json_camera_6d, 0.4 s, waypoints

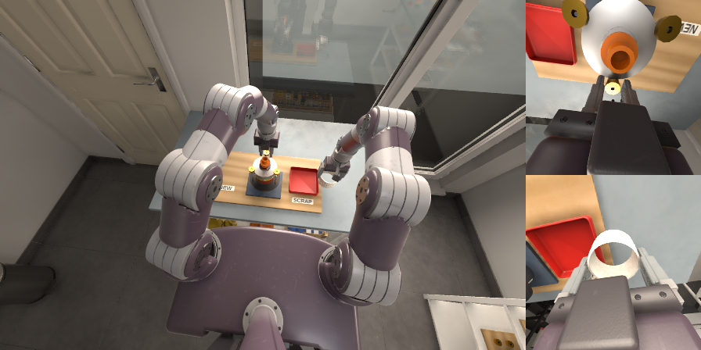R 304 3 896, 0 49 87, 99 11 -6, 84. L 15 -97 852, 0 49 87, -99 -14 8, 33. Base. Head 7 60. Camera 885, 0 -49 -87
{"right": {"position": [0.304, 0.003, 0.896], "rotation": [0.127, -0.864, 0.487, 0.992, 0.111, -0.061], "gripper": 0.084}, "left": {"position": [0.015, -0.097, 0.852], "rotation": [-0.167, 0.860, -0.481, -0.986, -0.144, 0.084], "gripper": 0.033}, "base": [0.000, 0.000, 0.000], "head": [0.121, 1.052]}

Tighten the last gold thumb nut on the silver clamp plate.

{"right": {"position": [0.304, 0.003, 0.896], "rotation": [0.127, -0.865, 0.486, 0.992, 0.111, -0.062], "gripper": 0.074}, "left": {"position": [0.015, -0.096, 0.852], "rotation": [0.635, 0.674, -0.378, -0.773, 0.559, -0.302], "gripper": 0.032}, "base": [0.000, 0.000, 0.000], "head": [0.121, 1.052]}
